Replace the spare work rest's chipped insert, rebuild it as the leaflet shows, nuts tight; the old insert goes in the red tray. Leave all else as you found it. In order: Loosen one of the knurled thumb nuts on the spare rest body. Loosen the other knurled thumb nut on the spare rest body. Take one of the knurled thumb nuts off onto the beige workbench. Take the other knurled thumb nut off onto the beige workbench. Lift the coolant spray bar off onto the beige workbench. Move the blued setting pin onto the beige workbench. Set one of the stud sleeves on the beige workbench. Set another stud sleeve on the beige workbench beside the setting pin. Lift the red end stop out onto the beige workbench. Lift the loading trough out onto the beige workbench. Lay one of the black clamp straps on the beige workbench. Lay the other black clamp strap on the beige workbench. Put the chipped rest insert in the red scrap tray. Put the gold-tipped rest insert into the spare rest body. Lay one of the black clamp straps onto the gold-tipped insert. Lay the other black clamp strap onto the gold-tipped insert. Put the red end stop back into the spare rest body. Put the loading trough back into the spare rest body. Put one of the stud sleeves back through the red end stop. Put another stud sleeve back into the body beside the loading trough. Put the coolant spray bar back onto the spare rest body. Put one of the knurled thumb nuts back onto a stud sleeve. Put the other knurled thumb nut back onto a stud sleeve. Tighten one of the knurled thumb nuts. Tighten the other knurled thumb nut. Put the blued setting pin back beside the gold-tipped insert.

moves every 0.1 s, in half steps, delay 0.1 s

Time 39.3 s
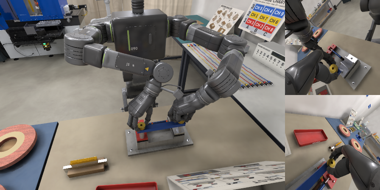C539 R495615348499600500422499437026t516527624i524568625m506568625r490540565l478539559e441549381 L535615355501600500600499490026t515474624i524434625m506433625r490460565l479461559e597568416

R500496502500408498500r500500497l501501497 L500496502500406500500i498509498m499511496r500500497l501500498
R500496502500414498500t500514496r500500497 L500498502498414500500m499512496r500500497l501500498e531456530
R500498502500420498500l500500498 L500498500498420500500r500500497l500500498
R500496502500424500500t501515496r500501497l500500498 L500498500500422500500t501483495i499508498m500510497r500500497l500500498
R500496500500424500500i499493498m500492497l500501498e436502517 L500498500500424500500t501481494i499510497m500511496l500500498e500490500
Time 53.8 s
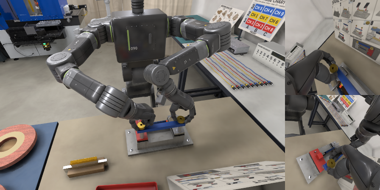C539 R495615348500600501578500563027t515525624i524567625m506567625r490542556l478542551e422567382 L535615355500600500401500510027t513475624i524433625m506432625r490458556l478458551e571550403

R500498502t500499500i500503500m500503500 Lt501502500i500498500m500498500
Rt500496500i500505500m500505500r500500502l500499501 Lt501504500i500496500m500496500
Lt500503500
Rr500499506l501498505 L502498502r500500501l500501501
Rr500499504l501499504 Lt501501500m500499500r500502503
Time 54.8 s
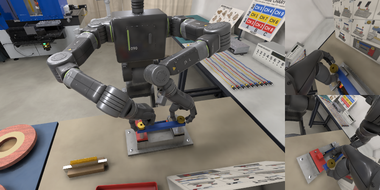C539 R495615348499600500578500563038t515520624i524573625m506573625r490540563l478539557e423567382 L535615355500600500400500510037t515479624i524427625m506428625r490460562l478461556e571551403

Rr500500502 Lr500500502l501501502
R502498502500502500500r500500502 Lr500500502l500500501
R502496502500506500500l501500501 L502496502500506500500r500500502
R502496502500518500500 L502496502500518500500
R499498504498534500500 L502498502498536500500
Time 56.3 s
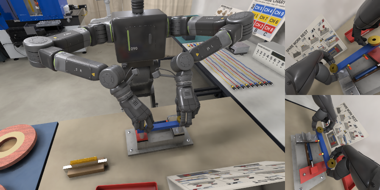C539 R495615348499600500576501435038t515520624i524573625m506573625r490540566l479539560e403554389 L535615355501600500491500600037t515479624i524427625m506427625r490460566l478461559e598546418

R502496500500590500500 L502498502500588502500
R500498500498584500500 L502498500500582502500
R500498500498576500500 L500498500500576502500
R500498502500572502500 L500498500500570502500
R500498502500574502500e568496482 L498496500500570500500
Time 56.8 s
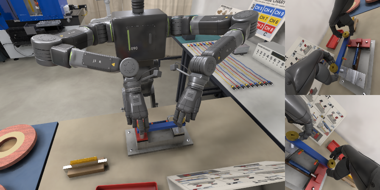C539 R495615348500600500516500401038t515520624i524573625m506573625r490540566l479539560e412551385 L535615355500600500559500581037t515479624i524427625m506427625r490460566l478461559e606546425

R500498502500574500500 L500498500500574500500e502570490
R500498502500574500500 L498498502500576500500
R499500504502584500500e579510488 L499500504500586500500e476594473
R499498504502602502500e591502492 L498496502498602502500
R497500504502602502500e594496496 L499500504500602502500
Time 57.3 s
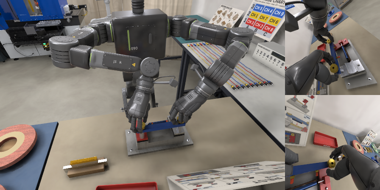C539 R495615348500600500449500414038t515520624i524573625m506573625r490540566l479539560e429552381 L535614355501600500597500526037t515479624i524427625m506427625r490460566l478461559e605562422

R499500504500588502500e581486502 L498496502500588500500
R498498502500562500500t500505500i500496500m500495500e556486504 L498498502500564498500t500496500i500504500m500505500
R497496504500536500500 L497498504500538498500i500509500
R497496504i500496500m500495500 Lt500496500i500503500m501505500
R499498504500500500500t500504500i500496500m500495500 L498496502500500500500t500497500i500504500m501499500
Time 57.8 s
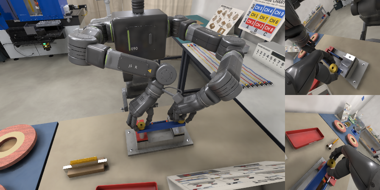C539 R495615348499600500410500456030t515524624i524569625m506569625r490540566l479539560e445550381 L535615355500600500595500468029t515476624i524432625m506431625r490460566l478461559e592567412

R500496502500484500500i500496500m500501500 L500496500498484500500t500501500i500499500m500501500
R500498502500468500500t500504500i499500500m500501500 L500498502500466500500t501493498i500504499m500505498r500500499
R500498502500442500500t500506498i499497499m500495498r500500499l500500499 L500498502500442498500t501486497i499507499m499508498r500500497l501500497
R498498502500414500500t501513496i499493498m500491497r500500497l500500497e438474503 L500498502500414498500t501489498i499506499m500506498
R498498502500400498500t500513496i499491498 L500498502498400500500t502487497i499507499m500507498r500500497e566472554
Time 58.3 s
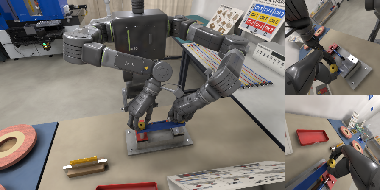C539 R496615348499600500426500432026t516527624i524568625m506568625r490540566l479539559e441548381 L535615355500600500600500497026t515473624i524433625m506433625r490460564l479461558e597567416

R498496502500404498500r500500497l501500497 L500498502498402500500t502485496i499508498m500508497r500500497l501500498
R500496502500412500500t500515496m500492497r500500497l501501498 L500498502500412500500t502483495i499509497m499509496r500500497l501500498
R500496502500416500500t500516496i499492498l501501498e425496513 L500498502500416502500t502483495i498510497m499510496r500500497l500500498e520458522
R500496502500420498500t501518495i499491498m500491497r500500497l500500498 L500498502498420500500r500500497l500500498e508448512
R500496502500424498500t501519494l500500498 L502498502500422500500m500509497l500500498
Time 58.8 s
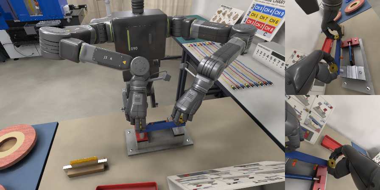C539 R495615348499600500498500400025t515527624i524567625m506567625r490540561l479540555e422545384 L535615355500600500572500569024t515473624i524434625m506433625r490460560l479461554e608559425

R500498502500422500500m500490497r500501497l500500498 L502500502500420500500
R500498502500416500500r500501497l500501498e446498519 L502500500500414500500r500499498l500499499
R500498502502412500500t501520494l500501498e456490519 L502498500500410500500
R500498502502416498500r500501498 L502498500500416500500
R500498502500424498500 L502498500500422500500r499499499l500499499
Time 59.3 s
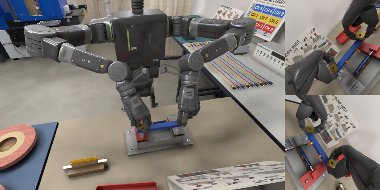C539 R495615348499600500564501423024t515527624i524566625m507567625r490541557l478541552e408544388 L535614355500600500508500600025t515473624i524433625m506433625r491459557l479460552e605552422

R502498500500426498500 L502498502500426498500e452492461
R502498500500428500500i499491497r499502499l500501499e491546496 L502500502500426498500
R502498500500426500500e500576490 L502500502500426498500r500498499l500499499
R504498503500422500500e512592488 L504498503500424500500
R502498502500414500500e533590484 L504500503500416500500
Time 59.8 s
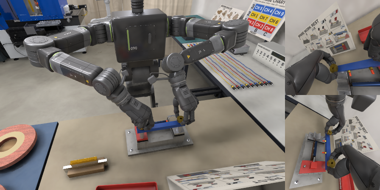C539 R495615348499600500597501477024t516527624i524566625m507567625r490543556l478542551e404554388 L535614355500600500446500584025t515473624i524434625m506433625r490458556l478458551e593551413

R502498502500402500500 L504500503500402500500e424512460
R504498503500398500500 L504500503500400498500e417488465
R504498503500410500500 L504498503500414498500e424476472
R504498503502434500500t499511497i499495499m499495498 L502498502500436498500t501489498i499504499m500504499
R503498505502460502500t500501500i500499500m500499500 L503498505500460500500t500499500i500501500m500501500
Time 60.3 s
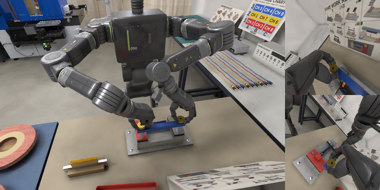C539 R495615348501600500586500552024t517527624i524566625m507567625r490543556l478542550e417567383 L535614355500600500403501522025t515473624i524434625m506434625r490457556l478458551e575550404

R503498505500482502500t500499500i500501500m500501500 Lt500501500i500499500m500499500
R503498505500496502500t499499500i500502500m500502500 L501500504500500500500t500501500i500498500m500498500
R501498504500512502500t499499500i500502500m500503500 L502500502500514500500t500501500i500497500m500497500
R501498504500530502500t499498500i500503500m500503500 L502498502500532500500t500502500i500497500m500497500e515486507
R500498502500556502500t498496500i500504500m500504500r500499502l500499501 L502498502500554500500t500503500i500497500m500497500
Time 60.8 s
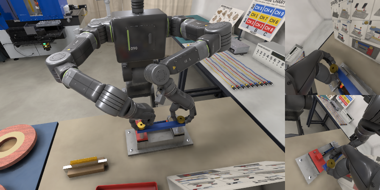C539 R495615348500600500582500557030t517524625i525569625m506569625r490543556l478542550e422567382 L535615355500600500401500517031t515477624i524431625m506431625r490457556l478458551e572551403

R500498502500584502500r500498506l501498505 L500498502500582502500
R499498504498600500500i499502500r500499504l500498504e422472525 L502498502500600502500r500501501l500501501e573480535
R501498504498598500500m500501500r500497504l501498506 L501496504500598500500i500499500m500499500r500501502
R501496504498588498500r500498504 L501496504500588500500i500498500m500499500r500502506l501502505
R502496502498582498500l501500504e476456512 L502498502500582502500m500499500r500501504l501501504e564494540
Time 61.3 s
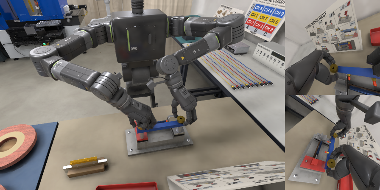C539 R495615348499600500599501487038t515520624i524573625m506573625r490540561l478539556e406563387 L535615355501600500438500578036t515479624i524428625m506428625r490458557l478459552e586546410

R502498500500580500500l500500502 L502498500500580502500m500499500r500503504l501501506
R502498502500578500500r500500502e506450501 L502498502500578502500r500502503
R501500504500580500500 L502498502500580502500r500501503l500501504
R502496502498584500500 L502498502500584502500l500500502e544498538
R502496500498588500500r500501501 L500496502500586502500r500500502
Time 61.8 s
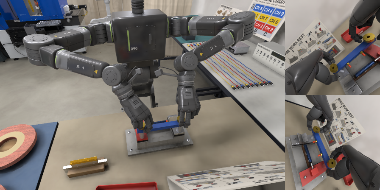C539 R495615348499600501568501426038t515520624i524573625m506573625r490540565l478539559e404552389 L535615355501600501504499600037t515479624i524427625m506427625r490461564l479461559e600546420

R500496500500584500500 L500496500500582502500r500499501e526498525
R500498502500578500500 L500498500500574502500r500499501
R500498502500572502500 L500496500500570502500r500499501
R500500502500572502500 L500498500500570502500
R500500502500574502500e568500484 L500498500500574502500e507568495
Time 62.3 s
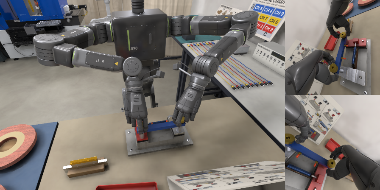C539 R495614348500600500506500400038t515520625i524573625m506573625r490540566l478539559e415551384 L535615355501600501566499575037t515479624i524427625m506427625r490460566l479461560e606547425

R500498502500576500500 L500498502498576502500e495580485
R500498502500582500500 L500498502498584500500e480588476
R499498504502598500500e585508491 L498498502498598500500
R497500504502604502500e596498497 L497500504500604500500e436552448
R497498504500590502500e583490501 L496496501500590500500
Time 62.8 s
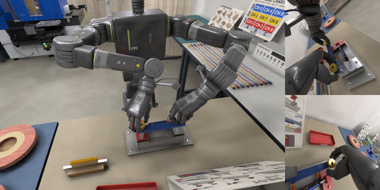C539 R496615348500600500436500423038t515520625i524573625m506573625r490540566l478539559e433552381 L536615355500600500599500510037t515479624i524427625m506427625r490460566l479461560e603565420

R497498504500566502500t500505500i500496500m500495500e558486504 L498498502500568500500t500496500i500503500m500504500
R497496504500540500500 L498496502500542500500t500495500i500504500m500505500
R497496504500522500500t500505500i500496500m500495500 L497496504500522498500i500504500
Rt499505500i500496500m500495500 Lt500496500i500504500m500505500
Ri500496500m500499500 Lt500501500i500504500m500499500
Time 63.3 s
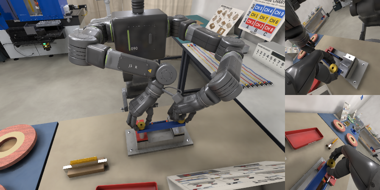C539 R495614348499600500409499458029t516525625i524569625m506569626r490540566l478539559e445550381 L535615355499600500594501467029t515475624i524431625m506431625r490460566l479461560e592568412

Rt500505499i500498500m500497499 Li500504500m500499500
Rt501513496i499495498m499493497r500500497l501501498 Lt501494499i500501500m500504499
Rt502521493i498491497m499489495 Lt501486497i499505499m500508498r500500497l500500497
Ri498490497r500500497l501501497 Ll501500497
Rt502520494i499489497m500489496r500500497 L498498502t501486496i499507498m500508497r500500497
R498498502l500500498 Lr500500497l501499498
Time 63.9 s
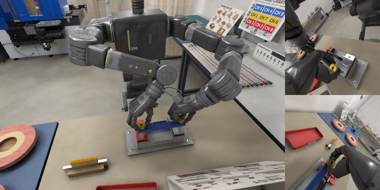C539 R495615348499600500409499458024t516528624i523568625m506567625r490540563l479540557e446550381 L535615355500600500594500467026t515473624i524433625m506432625r490460564l479461557e591568412

Rr500500497l500500498 Lt501485496i499508498m499509497l501500498
Rl500500498 Lt501484496r500500497l500500498
Rr500501497l500501498 Lr500500497l500500498
L498498502t502483495m500509497l500500498
Rr500501497l500501498 Lr500499497l500499498
R498498502500496500500 L498498502498496500500t502482495i499508498l500499498
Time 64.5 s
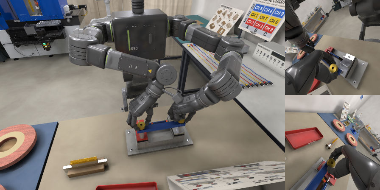C539 R495615348499600500409499458024t516528624i524567625m506567625r490541558l478541553e446550381 L535615355500600500594500467025t515473624i524434625m506433625r491460559l479460554e591568412

R498496502500488500500 L498498502500488500500m500510497
R498496502500474500500r500501499l500501499 L498496502500474500500t501481495r499499499l500499499
R498496502500456500500e473480501 L498496502500456500500l500499499
R498496502500434500500 L498498502498434500500e552490538
R498496502500414498500 L498498502500414500500t502480494i498509497m499510496r500498499
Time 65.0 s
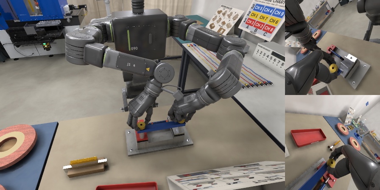C539 R495615348499600500418500443024t516528624i524567625m506567625r490542556l478542551e442548381 L535615355500600500599500484025t515473624i524434625m507433625r490458556l478458551e595568415

R498496502500408498500 L498498502500408500500e553470544
R498496500500410498500 L498498502500410500500t502479493m499511496
R500496500500416500500 L498498502500414500500
R500496502500420500500e430494514 L500498502500418502500e519458518
R500496502500422500500 L500498500500422502500e506452509
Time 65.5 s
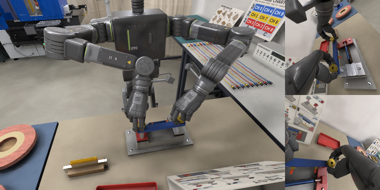C539 R495615348499600500480500402024t516527624i524567625m506567625r490542556l478542551e424545383 L535615355501600500583499555025t515473624i523434625m506433625r490457556l478458551e607561424

R500496502500422498500 L500498502500422500500
R500496502500422498500 L500498502500420500500
R500496502500418498500 L500498500500416500500
R502496502500418498500t500520494m500490497r499501500e458502517 L500496500500418500500e469488470
R502498502500422500500e473492514 L500496500500420500500
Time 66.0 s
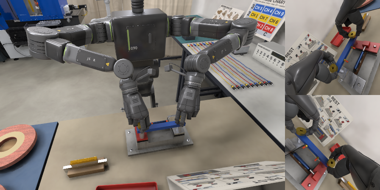C539 R495614348499600500547501412024t516528624i524567625m506567625r490542556l478542551e409546387 L535614355500600500529500596025t515473624i523434625m506433625r490457556l478458551e606553424

R502496502500426500500 L500498502500424498500
R502496502500428500500 L502496502500426498500
R502498502500428498500 L502496502500426500500
R502496502500426498500 L502498502500428500500t501479494e444496462
R501496504500428500500 L502498502500430500500
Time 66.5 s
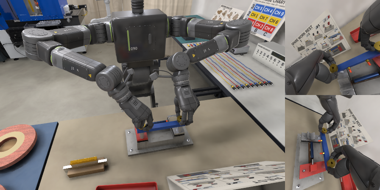C539 R495614348499600500591501458024t515527624i524566625m506566625r489543556l478542551e404548389 L535614355500600500463500593025t515473624i523434625m506433625r490457556l478458551e596552415

R501498504500428500500 L502496502500430498500
R501500504500430500500 L502498502500430498500
R501498504500430500500 L502498502500430500500e442500471
R501496504500428500500 L502498502500430500500e437480475
R501496504500434500500 L502496502500436500500e439470479
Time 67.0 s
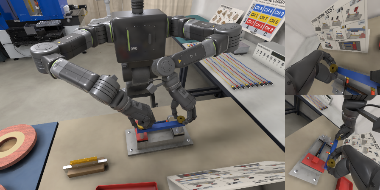C539 R495614348499600500598500518024t515527624i524566625m506567625r489543556l478542551e410560385 L535614355500600500416500555025t515473624i523434625m506433625r490457556l478458551e582553407

R501498504500440500500 L501496504500442500500
R501498504500454500500 L501496504500454500500t500479493i499509498
R501498504500468500500 L501498504500468500500
R501494504500484500500 L501496504500484500500e483494495
R501490504500494502500 L501490504
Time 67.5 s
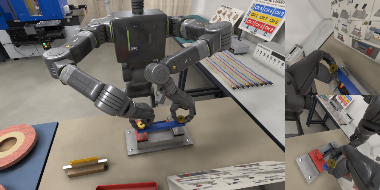C539 R495614348500600500580500560024t515527624i524566625m506567625r489543556l478542551e421563382 L535614355500600500401500512025t515473624i524434625m506433625r490457556l478458551e572550403

R501490504500498502500t503521493
hold
hold
hold
L500498500
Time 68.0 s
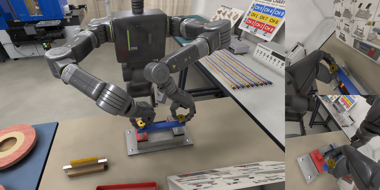C539 R495613348500600500578500563024t516528624i524567625m506567625r489543556l478542551e423562382 L535613355500600500400500509025t514473624i524434625m506433625r490457556l478458551e571549403

R500494502500502500500 L500494502
R495482505500504500500 L503482507500504500500
R484476511500510500500 L513476519500514500500e524476512
R459492525498524500500 L531492540500536500500e554458528
R434518541498540500500 L550518562500556498500e584460543
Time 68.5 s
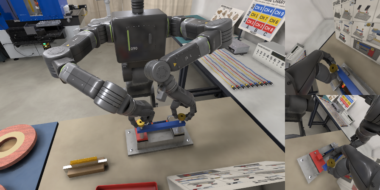C539 R494611349500600500580500561024t516528624i524567625m506567625r489543556l478542551e420561382 L536611356500600500401500513025t514473624i524434625m506433625r490457556l478458551e573546404

R413540556500552500500e364504557 L563540580500574498500e608480558
R404548562500560500500 L569550591500584500500e629508576
R402552562500562500500 L573554594502588500500
R402554562500562500500 L573556594502588500500
R402554562500562500500 L573556594502586500500
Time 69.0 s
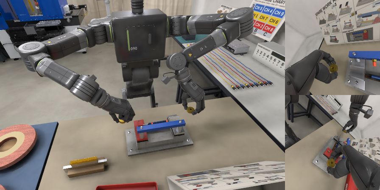C539 R472621361499600499598501520024t516528624i524567625m506567625r489543556l478542551e387562398 L551621375501600500429501570025t514473624i524434625m506433625r490457556l478458551e601543421

R400556561500562502500 L573558594500586500500e614538660
R406558561502558502500 L567560589500584500500e596552680
R413564554502552500500 L559564581500576500500e575570684
R436574539500540500500 L544574559498556500500
R459578523500524502500 L530578536498534500500e514558580
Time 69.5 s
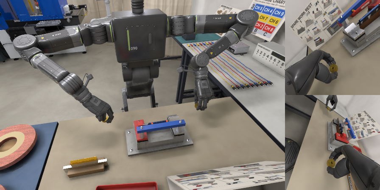C539 R448636376499600500595501469024t516528624i524567625m506567625r489543556l478542551e366564425 L568636397501600500494500600025t514473624i524434625m506433625r490457556l478458551e627556460

R482562509500510502500 L514564513500514500500e503544527
R494542499 L508542499e501530508
R501524496500500500500 L503524494
R500518498t501514496i498493498m500493497 L500518498500500500500t500486496i499507498m500508497
R500510502500500500500t500504499i500498499m500498499 Lt500496499i500502499m500502499
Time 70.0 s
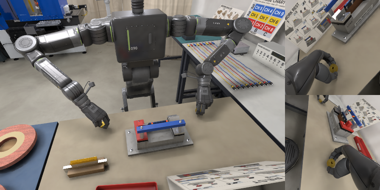C539 R443650379498600500591502458024t516528624i524567625m506567625r489543556l478542551e364567428 L572650402502600499509501600025t514473624i524434625m506433625r490457556l478458551e629565470

Rt500499500i500501500m500501500 L500500502t500501500i500499500m500499500
Rt500499500i500501500m500501500 Lt500501500i500498500m500499500
Rt500499500i500502500m500502500 Lt500501500i500498500m500498500
Rt500498500i500502500m500502500 L500500500t500502500i500498500m500498500
Rt500494500i500506500m500507500r500499502l500499501 Lt500506500i500494500m500494500r500501502l500501501
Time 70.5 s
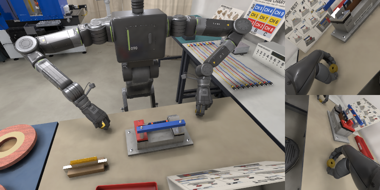C539 R443651380498600500591502458029t516525624i524569625m506569626r489543556l478542551e364567427 L572652402502600499509501600029t514475624i524431625m506431626r490457556l478458551e629566469

Rt500493500i500506500m500507500r501497503l500499502 Lt501507500i500494500m500494500r500502504l500502504
Rt499495500r501497504l501498505 Lt501507500i500495500r500503505l501503504
Rr500499506l501499503 Lr500501506l501501505
Rl501498505 Lt500501500
Lr500499503l500500503
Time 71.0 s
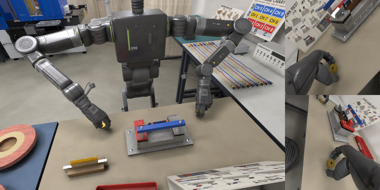C539 R443651380498600500591502458042t515518624i524575625m507576626r490540561l478540555e364567427 L572652402502600499509501600044t515483624i524425625m506424626r490460561l479461555e629566469

Rr500500502 Lr500500502
Rr500500502l500500502 Lr500500502l500500502
Rr500500502
Lr500501501
Lr500501501
R500500498
L500500498
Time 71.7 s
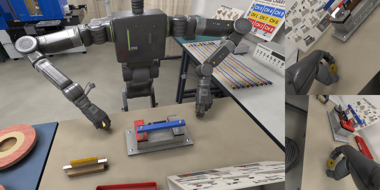C539 R443651379498600500591502458043t515518624i524575625m507576626r490540566l478539560e364567427 L572652402502600499509501600044t515483624i524424625m506424626r490460566l478461559e629566469

R502500498
hold
hold
R500496500 L500496498t500499500
R500482500 L502484498
R500464498 L502466498500502500500e504498525
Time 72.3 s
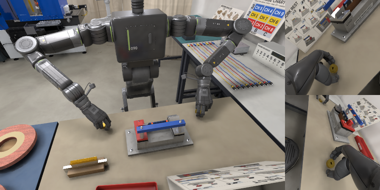C539 R443651379498600500591502458043t515518624i524575625m507576626r490540566l478539560e365567427 L572652402502600499509501600044t515483624i524424625m506424626r490460566l478461559e629566469

R503432496500502500500 L507436493500510500500
R511406498500504500500 L516414489500520500500
R526398492500510500500 L529404477500532500500
R543408485500516500500 L535412472502542502500
R555426477500520500500t500501500m500499500e518480456 L541422463502550502500
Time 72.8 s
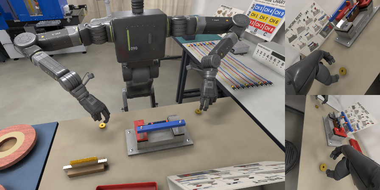C539 R445634378498600500589501455043t515518624i524575625m507576626r490540566l478539560e363564430 L575636399502600499522501598043t515482624i524424625m506424626r490460566l478461559e630562479

R563444475500524500500t500507499i499497500m500496499r500500499l501500499 L544434459502554502500
R566460473500526500500t500502500i500499501m500497500r501500500l501500500 L544442459502554500500
R574466471500528500500t500505499i500498500m500497499r500500499 L544446459502556500500
R589462465500534500500t500499500m500499500r500500501 L549438454500564500500
R602460461500540498500i500499500 L549440454500566502500
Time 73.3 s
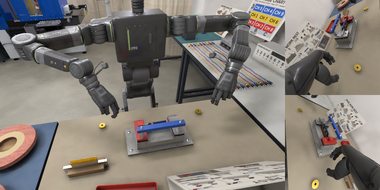C539 R461620372498600500578502437037t515522624i524574625m507573625r491540566l479539559e371560416 L587619389501600500562499578043t515482624i524424625m506424626r490460566l478461559e630558478

R611458459500542498500t500498501 L539452464500552502500
R613456457498544500500e623476402 L524470478500534502500
R615456459498544500500e629472413 L510484492500516500500
R615456461498544500500e639470427
R613456461498544500500e644472442
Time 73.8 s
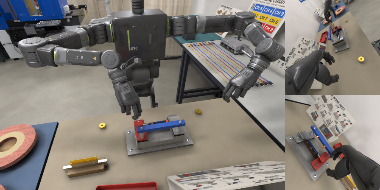C539 R489610361499600501551501414037t515521625i524573625m507572625r490540566l479539560e398556391 L595609381500600500587501549043t515482624i524424625m506424626r490460566l478461559e629555467

R606468464498542500500e641478458
R589496469498536498500e621496473
R565528477498526500500e592512484
R533542488498514500500
R509534495498506500500
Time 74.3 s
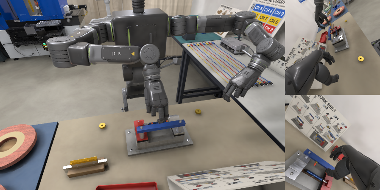C539 R514606352499600501520501402037t515521625i524573625m507572625r490540566l479539560e429553381 L595609381500600500587500549043t515482624i524424625m506424626r490460566l478461559e629555467

R498518502
hold
hold
hold
hold
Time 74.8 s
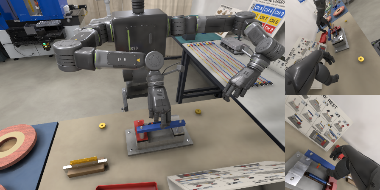C539 R515611352499600500517500401037t515521625i524573625m507572625r490540566l479539560e432555381 L595609381500600500587500549043t515482624i524424625m506424626r490460566l478461559e629555467

hold
R496498501
R493496503 L495496503
L495496503
hold
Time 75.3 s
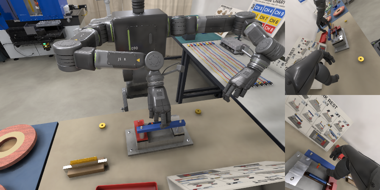C539 R515611352499600500517500401037t515521625i524573625m507572625r490540566l479539560e432555381 L595609382500600500587500549043t515482624i524424625m506424626r490460566l478461559e629555467

hold
R498508500500500498500
R496518499
R496530499
R496532501
R498528502498500498500
